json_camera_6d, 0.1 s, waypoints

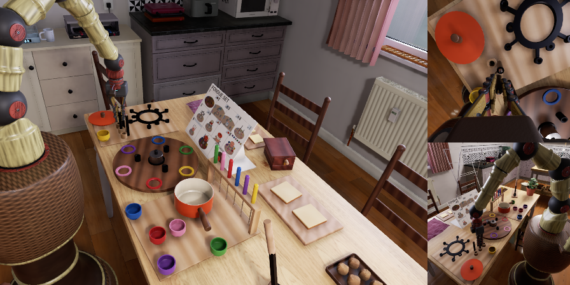R -453 -126 1568, -7 82 57, 99 2 10, 13. Base. Camera 927, 7 -82 -57
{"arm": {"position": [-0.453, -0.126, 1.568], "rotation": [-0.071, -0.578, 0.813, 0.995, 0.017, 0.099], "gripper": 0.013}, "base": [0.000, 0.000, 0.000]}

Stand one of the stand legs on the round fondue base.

{"arm": {"position": [-0.447, -0.180, 1.529], "rotation": [-0.071, -0.576, 0.814, 0.995, 0.016, 0.099], "gripper": 0.000}, "base": [0.000, 0.000, 0.000]}
